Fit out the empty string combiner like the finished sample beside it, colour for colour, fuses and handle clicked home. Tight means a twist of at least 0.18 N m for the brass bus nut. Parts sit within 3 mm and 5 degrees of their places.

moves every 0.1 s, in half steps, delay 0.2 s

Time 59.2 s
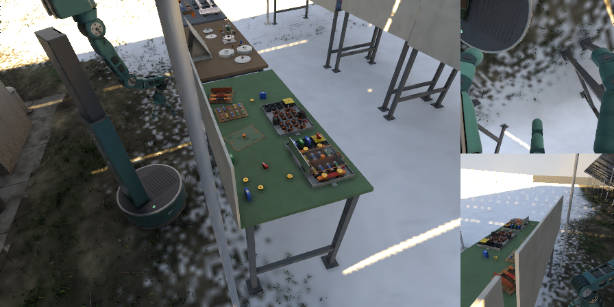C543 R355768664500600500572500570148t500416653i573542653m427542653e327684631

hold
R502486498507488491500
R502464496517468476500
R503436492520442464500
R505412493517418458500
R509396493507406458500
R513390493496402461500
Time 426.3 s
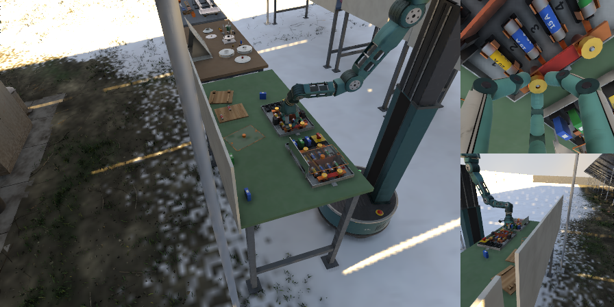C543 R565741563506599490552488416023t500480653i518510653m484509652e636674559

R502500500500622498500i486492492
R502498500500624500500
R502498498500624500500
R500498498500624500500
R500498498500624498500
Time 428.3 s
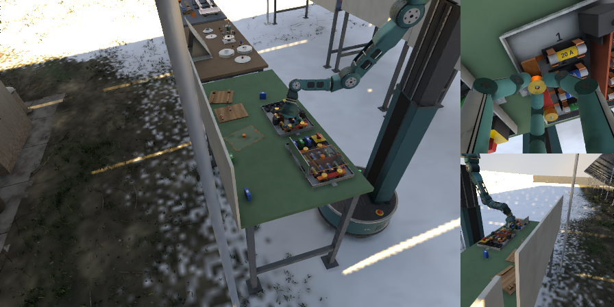C543 R565741563509599509565488575019t500482652i515509652m485509652e637675565

R498498502500562502500m515489491
Rm515489491
Rm515489491
Rm515489491
R500496500500494500500t500508497i491494496m510493495
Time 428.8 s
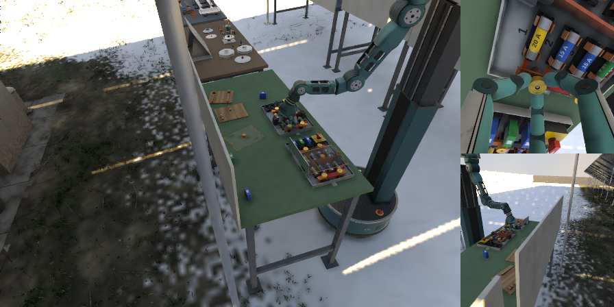C543 R565742563512599501598488514019t500482652i516509652m484509652e642677563

R500490500500480500500t500502499i498499499m502498499
R500486500500458500500t500499500i501500500m499500500
R500490500500424498500t500499500m499501500
R502496498500396498500t500498500i501501500m499500500
R502500498500384498500t500497500i503501500m498501500
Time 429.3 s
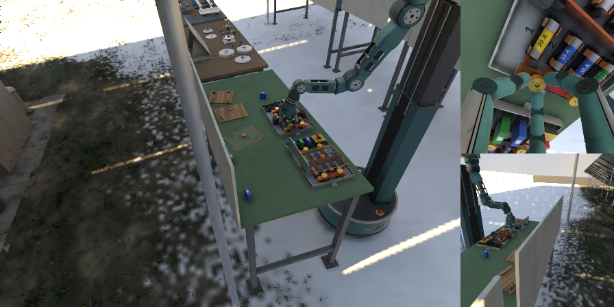C543 R565740563511599504593488534022t500481652i517510652m483510653e642677563

R502502498498382500500t500494500i505503500m495503500
R502502500498380500500i505503500
R502500500498380500500
R500498500500380500500m498501500
R500498500500380500500
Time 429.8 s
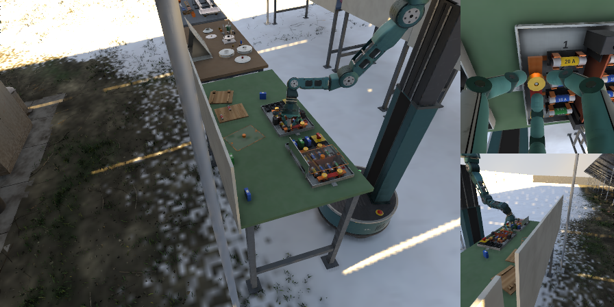C543 R566740563502599512518487598034t500474652i521512652m478513652e634673566

R502500500500382498500
R502500500500382498500i501500500
R500500500500382500500
R500500500500380500500
R500498500500382498500
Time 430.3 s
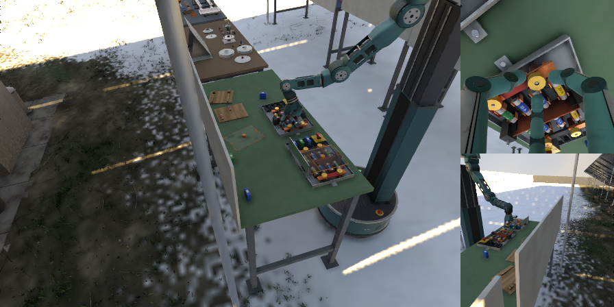C543 R566740563490599508423487563036t500474652i523513652m477513653e622664566

R500498500500382498500
R500498500500380500500
R500500500500380500500
R500500502500382500500
R498500500500382500500
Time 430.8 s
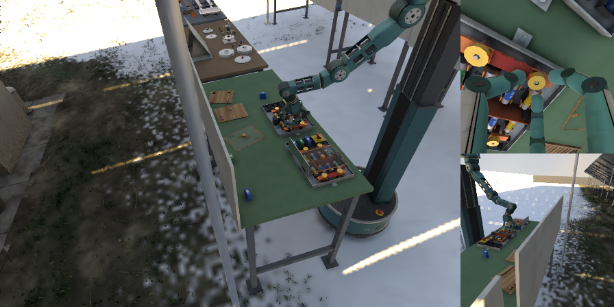C543 R566740563488599495408487463036t500474652i523513652m477513653e619661561

R500502500500380500500
R500502500502380500500
R500502500502382500500
R500504500500382500500
R500508500500382500500
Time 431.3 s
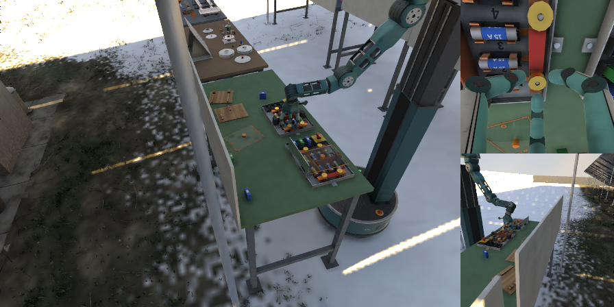C543 R565740563498599488487488402036t500474652i523513652m477513653e628668558

R500508500500396500500
R500504500502438502500
R500502502500478502500
hold
hold
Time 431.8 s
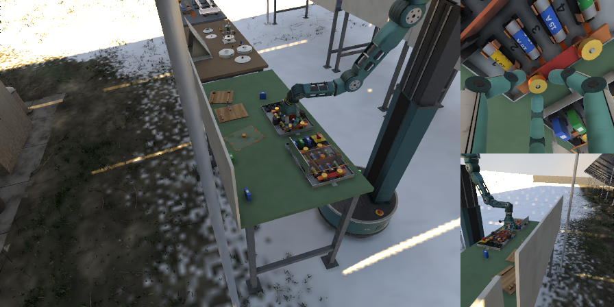C543 R565741563508599491561488422036t500474652i523513652m477513653e637675559

Rt500503500i497498500m503498500
Rt500504500i496498500m504497500
Rt500504500
Rt500504500i496498500m505497500
Rt500504500i496498500
Rt500501500i499500500m501499499
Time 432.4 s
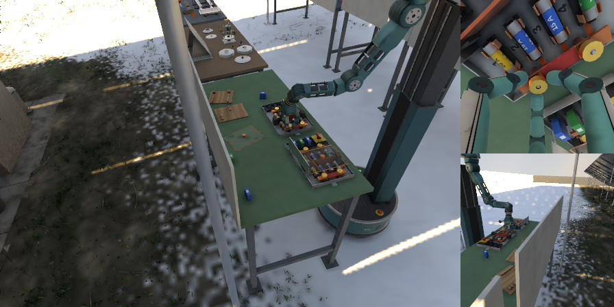C543 R565741563507599490563488423029t500477652i520512652m480511653e637675559

Rt500503499i495497498m506497497
Rt500507497i490494495m511494495
R502500500500514500500t500506497i492495496m509495496
R502498498500558500500i492495496m509495496
R504498498500600498500t500506497i491495495m510494494
R502498500500620498500t500507497m511494494
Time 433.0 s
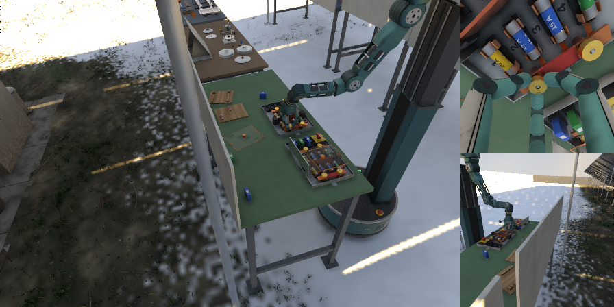C543 R565741563507599490560488421020t500482651i516509652m484509652e637675559

R502498498502622500500t500508496i490494494m512493493
R502498498502622500500t500510496i488493494m514492493
R502498498500622500500t500510495i487492493m514492492
R502498498500622500500
R502498498500622500500
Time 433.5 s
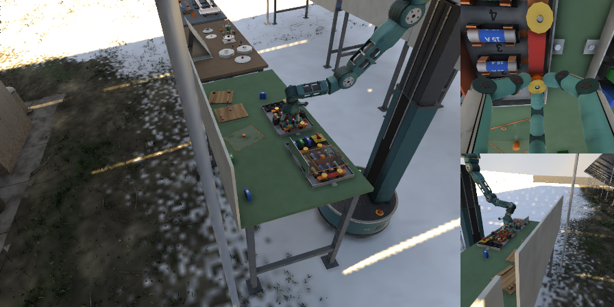C543 R566741563495599489466488407020t500482651i516509651m484509651e627668558

R500496498500622500500m515491492
R500496498498622500500
R500496498498622500500
R500498498500622500500
R498498498500622500500
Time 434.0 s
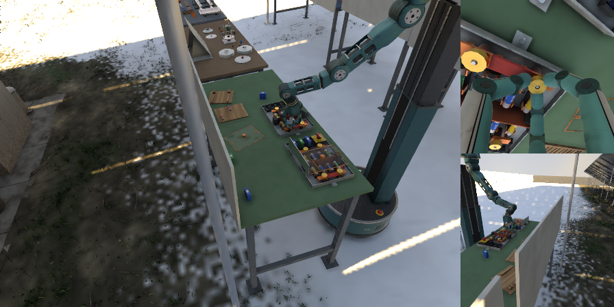C543 R566741563488599499402488487019t500482651i516509651m484509651e618660561

R498498498500624502500
R498496500500622502500
R498498500500622502500
R498498500500622500500
R498496500500622502500
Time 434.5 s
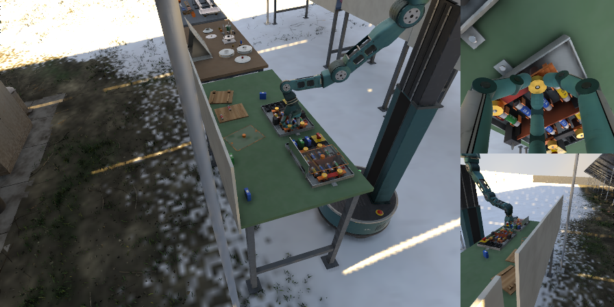C543 R566741563493599511443487581019t500482651i516509651m484509652e623665566

R498498502500622502500
R500498502500622502500
R500498502500622502500
R500498502500622502500
R500498502500620500500
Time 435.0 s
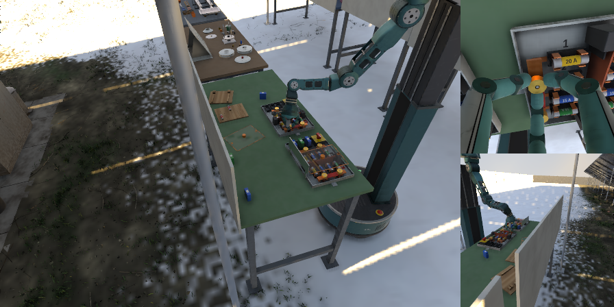C543 R565741563506599511546487588019t500482651i516509651m484509652e635674566

R500496502500608500500
R500496500502566502500
R500496500502524502500
R500496500500504500500t500508497i490494495m512492493
Rt500505498i492495496m510493494
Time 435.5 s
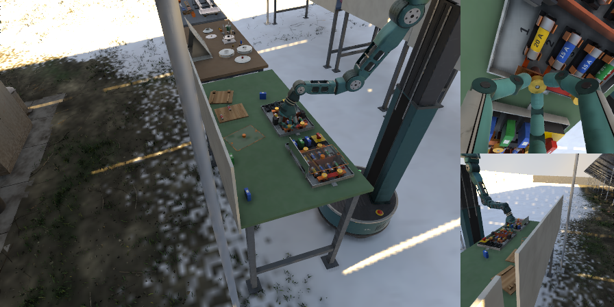C543 R565741563512599502598488516020t500482651i516509651m484509652e642677563

Rm510493494
Rm510493495
hold
R502496500
R502494500
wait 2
R502494500500498500500i493495496m509493494
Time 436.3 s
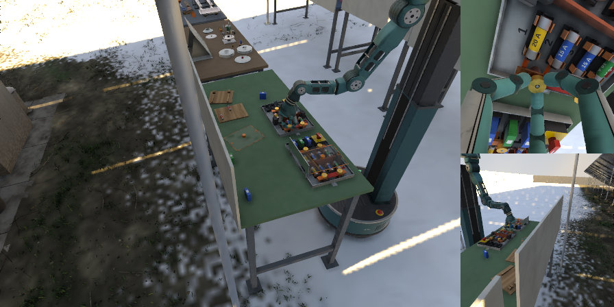C543 R565741563512599502598488514020t500481651i516509651m484509652e642677563

R500490500500484500500t500503499i496498498m505497497
R500486500500466500500t500500499i501500500m499500500
R502488500500432500500t500499500
R504498498500404498500t500498500i502501500m497501500
R502502498500388498500t500497500i503502500m497502500
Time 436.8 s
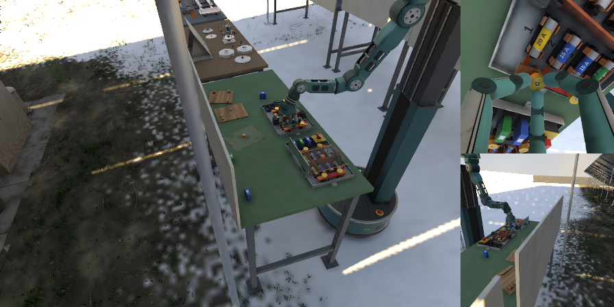C543 R565739563511599504594488531020t500481651i516509651m485509651e641677563

R500502500500384500500t500496500i504502500m496502500
R500500500498384500500t500495501i505503501m495503501
R502500500498384500500m495503501
R502500500498384500500
R502500500500384500500t500499500
